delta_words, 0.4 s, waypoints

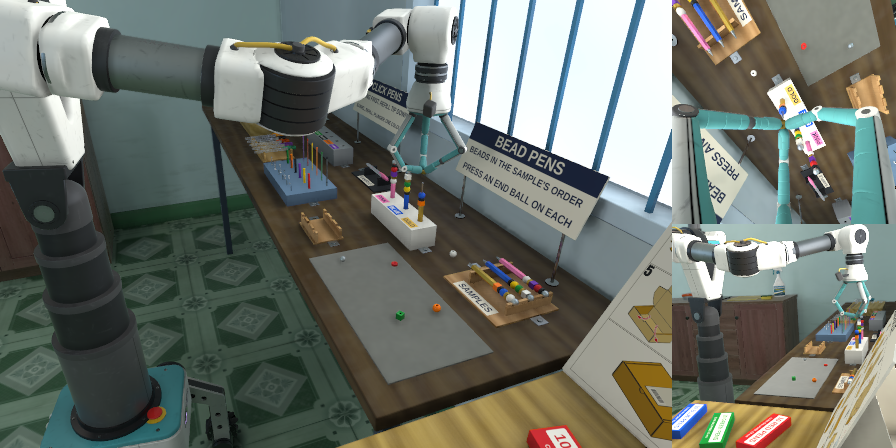R 177 372 904, 0 100 0, -78 0 63, 6, tips 0 -10 166, 8 4 167, -8 4 167. Base. Camera 506, 0 46 89, 100 0 0

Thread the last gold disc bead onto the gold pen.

R down 31 near 1 close 6t500512493i485489489m515489489 B500500500
